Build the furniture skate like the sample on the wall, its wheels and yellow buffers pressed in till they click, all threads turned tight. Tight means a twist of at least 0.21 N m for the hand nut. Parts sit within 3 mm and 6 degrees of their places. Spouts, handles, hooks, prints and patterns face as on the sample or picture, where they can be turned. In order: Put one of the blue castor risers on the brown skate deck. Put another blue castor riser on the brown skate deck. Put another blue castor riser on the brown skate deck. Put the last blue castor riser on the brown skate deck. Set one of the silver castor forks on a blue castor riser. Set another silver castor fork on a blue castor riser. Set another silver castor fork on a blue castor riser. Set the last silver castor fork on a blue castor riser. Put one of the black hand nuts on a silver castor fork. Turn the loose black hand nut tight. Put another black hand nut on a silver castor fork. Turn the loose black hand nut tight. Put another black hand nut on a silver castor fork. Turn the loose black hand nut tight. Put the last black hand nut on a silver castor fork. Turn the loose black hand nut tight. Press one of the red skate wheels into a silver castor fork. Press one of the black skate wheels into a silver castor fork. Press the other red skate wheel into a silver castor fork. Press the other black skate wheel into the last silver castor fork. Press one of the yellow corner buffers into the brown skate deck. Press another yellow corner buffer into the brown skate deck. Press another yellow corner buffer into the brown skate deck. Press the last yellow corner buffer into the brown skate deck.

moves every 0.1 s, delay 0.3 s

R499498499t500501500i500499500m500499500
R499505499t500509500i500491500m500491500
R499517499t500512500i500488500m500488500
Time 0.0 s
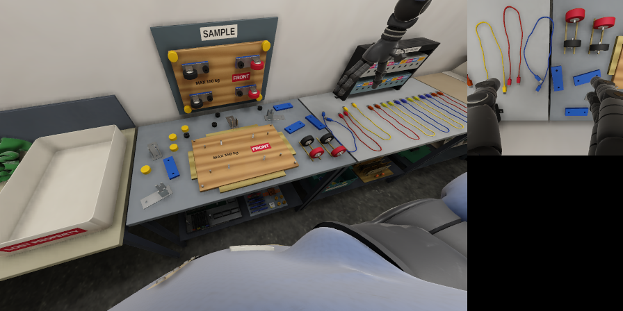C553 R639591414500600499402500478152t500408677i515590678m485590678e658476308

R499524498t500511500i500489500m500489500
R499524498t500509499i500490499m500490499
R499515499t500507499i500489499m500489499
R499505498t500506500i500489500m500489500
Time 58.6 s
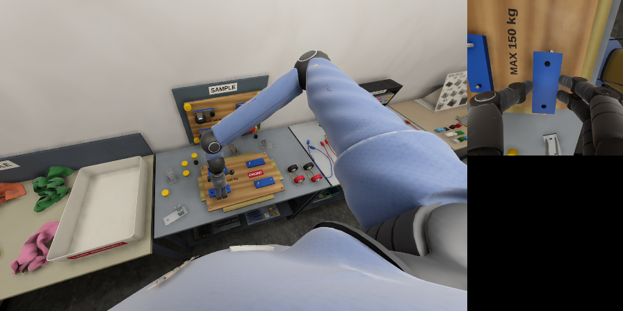C553 R482698341499600498529499404040t500469676i515532678m485531678e567560386

R504500498
R504500498
R504500498
R503501499
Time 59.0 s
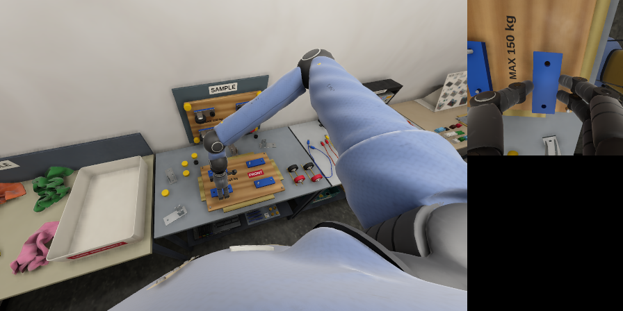C553 R485698341499600498528499404040t500469676i515532678m485531678e570559385

R501503499
R499504499
R499505499
R499505499
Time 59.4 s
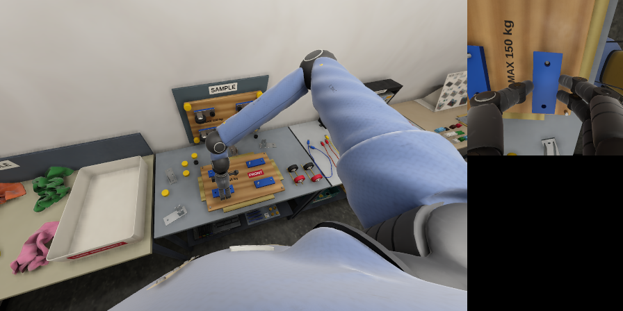C553 R487699341499600498528499404040t500469676i515532678m485531678e572560385

R499504499
R499504499
R500505499
R500505499
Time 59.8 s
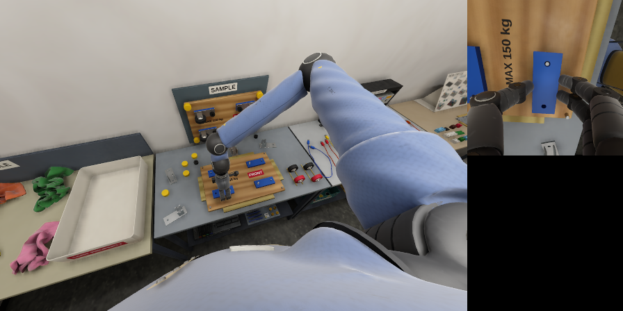C553 R487701341499600498528499404040t500469676i515532678m485531678e571562385

R500504498
R499504498
R499505499
R499504499
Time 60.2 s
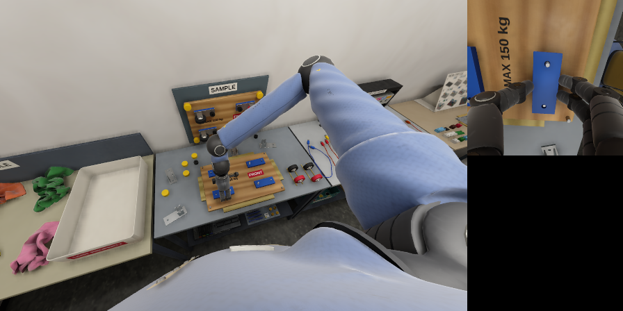C553 R487704341499600498528499404040t500469676i515532678m485531678e571564385

R500502499
R500499499
hold
R499499499
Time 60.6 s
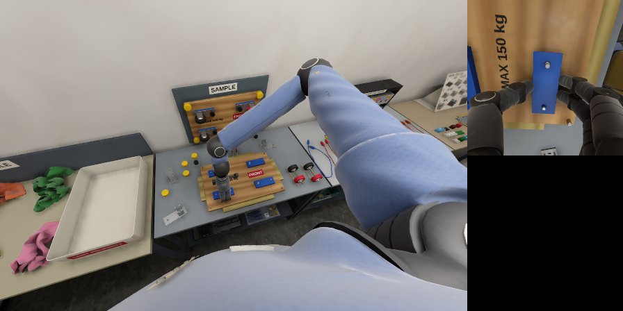C553 R487706341499600498528499404040t500469676i515532678m485531678e571566385

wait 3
R499500499t500509498i500493499m500492499
Rt500502500i500499500m500499500
Rt500499500i500501500m500501500
R500499499t500498500i500503500m500503500
R500498499t500496500i500504500m500504500
R498494499500499500500t500493500i500506500m500506500
R489485502502494501500t500492500i500506500m500506500
R479478505504487502500i500504500
